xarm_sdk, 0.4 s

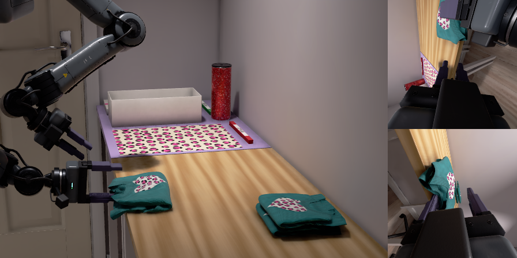R 277 29 44, 98 17 -9, 9 1 100, 70. L 187 125 98, 76 14 -64, -63 -10 -77, 23. Base. Camera 403 -1373 595, 5 96 -28, 100 -5 1
right.set_servo_cartesian([276.7, 29.4, 44.4, 95.1, -0.1, 99.8])
right.set_gripper_position(633)
left.set_servo_cartesian([186.9, 124.6, 97.9, -129.8, 0.4, -80.2])
left.set_gripper_position(208)
base.move(0.0, 0.0, 0.0)

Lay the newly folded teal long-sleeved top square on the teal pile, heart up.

right.set_servo_cartesian([276.9, 29.3, 35.6, 95.1, -0.2, 99.8])
right.set_gripper_position(489)
left.set_servo_cartesian([187.0, 124.6, 97.9, -129.8, 0.4, -80.2])
base.move(0.1, 0.0, 0.0)
